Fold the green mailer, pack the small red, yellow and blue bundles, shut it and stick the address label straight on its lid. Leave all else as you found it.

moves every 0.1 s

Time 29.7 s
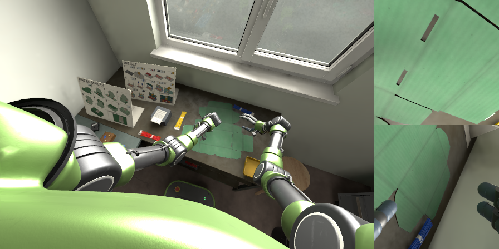C561 R588707374433547558465412531088t500447645i512552647m488552647e577643275 L512731363496598518404501472126t500603627i512398629m488397629e478642299 E515561

E428503
L499499499 E450502
hold
hold
hold
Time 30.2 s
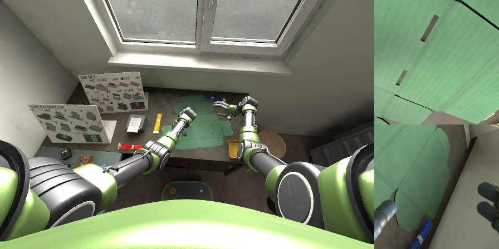C562 R551707393421547539458412521088t500447645i512552647m488552647e565643294 L480731363492598516414501448126t500603627i512398629m488397629e463642292 E500562

hold
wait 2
L500504499t500496503i500503502m500504502
L500509499i500503503
L500512499t500497502i500502502
L500512499499501500500t500495504i500505504m500503503
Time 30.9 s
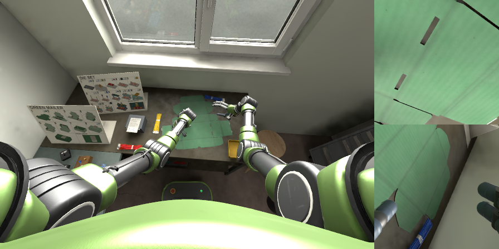C562 R550706393421547539458412521088t500447645i512552647m488552647e564643294 L480734363491598516415501448126t500600629i512400631m488402631e464641294 E500562

L500510499t500500499i500501500m500499500
L500508499t500501499m500499499
L499508499
L499506497i500499499
L498505489500498500500
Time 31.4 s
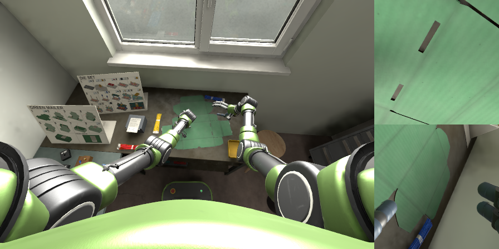C562 R550706394421547539458412521088t500447645i512552647m488552647e564643295 L480737363492598515414501449126t500599630i512401631m488402631e465639297 E500562

L497505479500496500500
L496504470500494500500
L495504466500494500500
L493504465500494500500
L492504466499494500500t500501499
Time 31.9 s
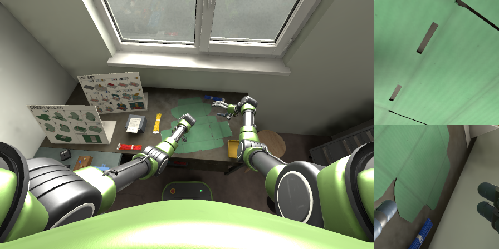C562 R550707394421547539458412521088t500447645i512552647m488552647e564643295 L479737354491598515418501443126t500599629i512401630m488402631e461646286 E500562

L487504469499494500500
L483504474
L485504482
L490504489500499500500t500502499i500502501
hold
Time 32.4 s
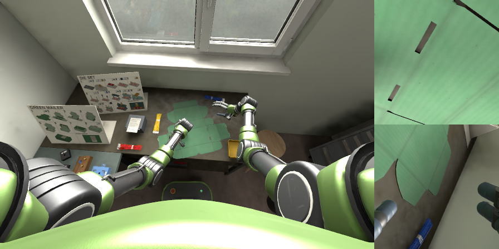C562 R550706394421547539458412521088t500447645i512552647m488552647e564643295 L475737345490598514421501438126t500600629i512400630m488402631e456650278 E500562

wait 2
Lt500499501i500502502m500501501
L497504497t500495504i500505504m500504503
L497506497t500491507i500508506m500507505
L493506498500501500500t500490507i500510507m500508505
L486507498500502500500
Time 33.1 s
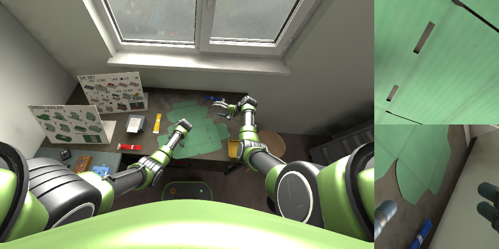C562 R550706394421547539458412521088t500447645i512552647m488552647e564643295 L474737345490598514421501438126t500600629i512399629m488404633e456650277 E500562

L478507499500504500500m500506504
L473507499500506500500t500493505i500508506m500503503
L471507496500507500500t500495504i500507505m500501502
L472507490500509499500t500497502i500505503m500501500
L475507484500512499500t500499501i500504503m500500499
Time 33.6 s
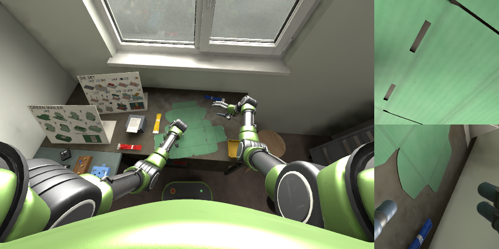C562 R550707394421547539458412521088t500447645i512552647m488552647e564643295 L465737345491598515417501444126t500598630i512400630m488404633e451652273 E500562

L478507479500515500500
L483507480500515500500t500499501i500503502m500499499
L488507485t500499501i500503502
Lm500498499
Lt500500501i500502502
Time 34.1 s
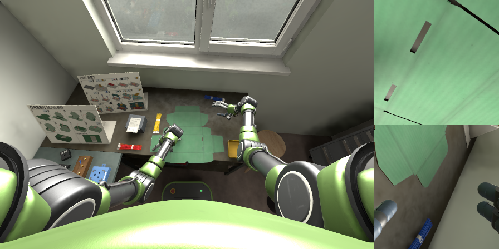C562 R550706394421547539458412521088t500447645i512552647m488552647e564643295 L460737340493598516410501457126t500599629i512400630m488403632e447654264 E500562

Lt500500501
Li500503502
Lt500495503i500506504m500503502 B499501499
L498506496t500491506i500509507m500506505 B492506495
Lt500486509i500512509m500510507 B481515489
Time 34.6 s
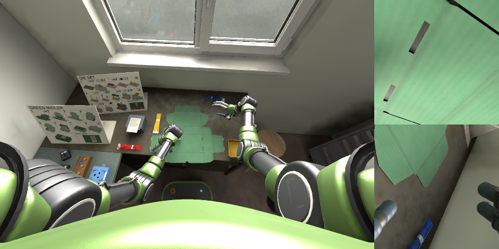C562 R550707393421547539458412521088t500447645i512552647m488552647e564643294 L459737340493598516409501458126t500600629i512399629m488403632e446654262 E500562

Lt500488508i500512508m500508505 B469524482
Lt500491506i500511507m500506504 B464528478
Lt500495503i500508505m500503502 B465527479
Lt500498501i500505503m500500501 B474521485
Lt500500501i500502502m500498499 B487510493
